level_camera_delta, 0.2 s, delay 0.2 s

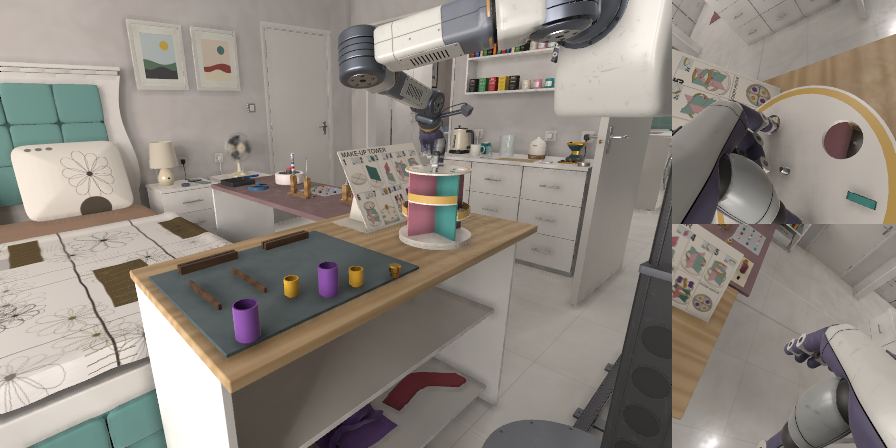R 729 -140 1246, 0 100 0, -51 0 86, 96, tips 15 -12 123, 21 106 124, 4 106 125, -13 107 122, -28 104 102. L 306 180 1152, 3 100 -1, -40 0 -92, 72, tips 15 13 123, 15 -106 124, 6 -43 74, -10 -41 64, -21 -39 59. Base. Camera 403, -1 29 96, 100 3 0

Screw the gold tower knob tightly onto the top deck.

R500500500 L500490500500500500501t500500500i500500500m500500500r500501502l500500499 B500500500
